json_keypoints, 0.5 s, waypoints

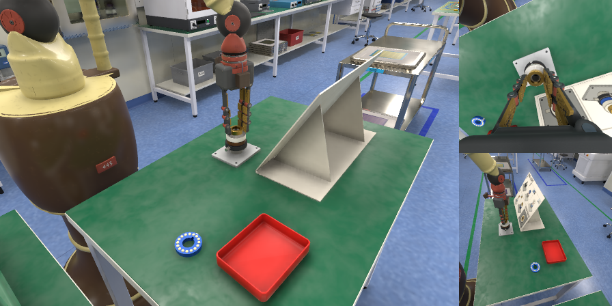R 457 283 97, 0 0 -100, 34 94 0, 38. Camera 908 -298 486, -53 65 -55, 78 62 -3
{"arm": {"points": [456.8, 283.6, 217.3, 447.2, 256.1, 97.4, 466.9, 310.3, 97.3]}}

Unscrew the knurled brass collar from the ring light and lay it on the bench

{"arm": {"points": [456.4, 282.6, 217.7, 472.9, 265.9, 97.8, 440.6, 299.1, 97.6]}}
